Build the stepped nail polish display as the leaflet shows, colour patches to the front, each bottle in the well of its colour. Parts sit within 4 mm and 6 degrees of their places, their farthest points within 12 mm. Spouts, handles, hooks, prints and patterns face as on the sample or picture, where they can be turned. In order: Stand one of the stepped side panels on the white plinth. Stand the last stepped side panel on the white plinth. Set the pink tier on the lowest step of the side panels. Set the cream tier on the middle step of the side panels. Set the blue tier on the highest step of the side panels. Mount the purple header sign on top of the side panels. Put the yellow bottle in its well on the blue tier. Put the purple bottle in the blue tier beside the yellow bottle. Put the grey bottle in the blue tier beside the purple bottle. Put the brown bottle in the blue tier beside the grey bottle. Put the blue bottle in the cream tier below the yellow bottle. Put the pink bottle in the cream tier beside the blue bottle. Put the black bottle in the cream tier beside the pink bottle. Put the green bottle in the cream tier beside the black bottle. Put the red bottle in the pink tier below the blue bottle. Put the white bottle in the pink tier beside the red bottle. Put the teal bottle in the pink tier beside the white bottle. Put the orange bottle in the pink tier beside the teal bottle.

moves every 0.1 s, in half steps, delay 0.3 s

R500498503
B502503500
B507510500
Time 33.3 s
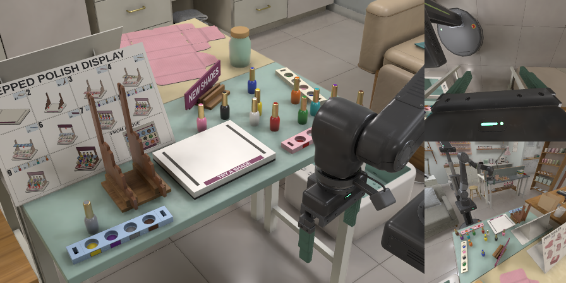C536 R544667405500600500426500433110e615570451

B515519500
R496502502 B522529500
B528537500
B533544500
B537548500
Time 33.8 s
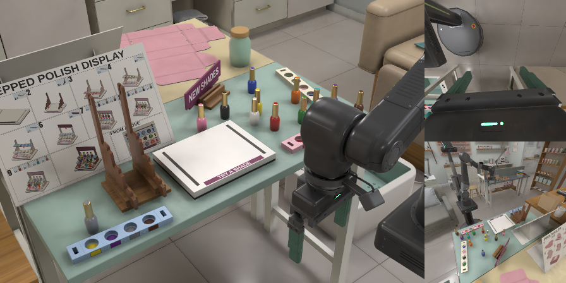C536 R537667405500600500426500433110e609570451

B539551500
B539552500
B538551500
B536547500
B532542500
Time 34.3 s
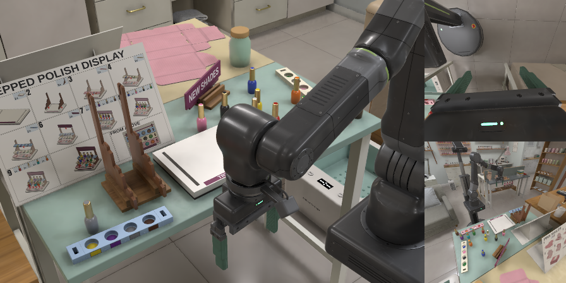C536 R505667402500600500426500433110e580570448

B527536500
B521528500
B515519500
B507509500
hold
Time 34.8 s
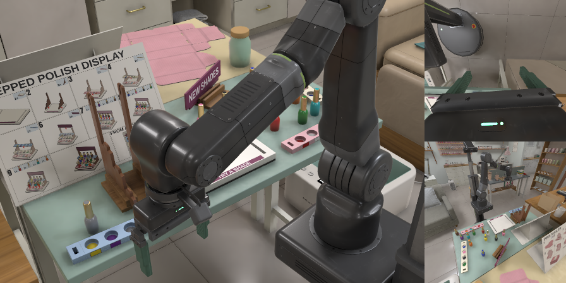C536 R476667400500600500426500433110e550570446

hold
hold
hold
hold
hold
